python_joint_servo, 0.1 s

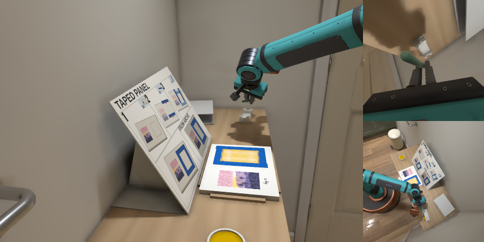R joints -2 -1 111 -45 50 103, 729 -101 102, 43 -53 -73, 90 32 30, 10. Camera 94 714 409, 75 -56 -36, -61 -79 -6
arm.servo_j([-0.030, -0.010, 1.934, -0.788, 0.872, 1.791])
arm.gripper.move(0.010)

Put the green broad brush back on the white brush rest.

arm.servo_j([-0.015, 0.075, 1.911, -1.028, 0.900, 1.719])
arm.gripper.move(0.000)
